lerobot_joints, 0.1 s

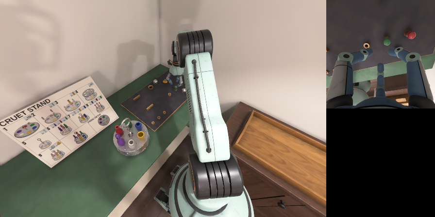R joints 45 46 70 7 58 88, 419 -446 906, 0 -1 -100, -73 -69 1, 42, tips 0 -29 146, 25 14 147, -25 15 146. Torso joints 261. Base. Camera 22 153 1504, 41 -47 -78, -76 -65 0
{"j1.pos": 45.4, "j2.pos": 45.9, "j3.pos": 69.6, "j4.pos": 6.6, "j5.pos": 58.5, "j6.pos": 87.9, "grip.pos": 30, "thumb_x.pos": 0.0, "thumb_y.pos": -29.3, "thumb_z.pos": 146.1, "index_x.pos": 25.1, "index_y.pos": 14.4, "index_z.pos": 146.9, "middle_x.pos": -25.2, "middle_y.pos": 14.6, "middle_z.pos": 146.3, "t1.pos": 261.3, "forward.pos": 0.0, "left.pos": 0.0, "turn_left.pos": 0.0}

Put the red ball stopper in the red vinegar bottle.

{"j1.pos": 48.2, "j2.pos": 54.5, "j3.pos": 53.9, "j4.pos": 6.5, "j5.pos": 65.9, "j6.pos": 88.0, "grip.pos": 30, "thumb_x.pos": 0.0, "thumb_y.pos": -29.3, "thumb_z.pos": 146.1, "index_x.pos": 25.1, "index_y.pos": 14.3, "index_z.pos": 146.9, "middle_x.pos": -25.1, "middle_y.pos": 14.5, "middle_z.pos": 146.2, "t1.pos": 261.2, "forward.pos": 0.0, "left.pos": 0.1, "turn_left.pos": 0.0}
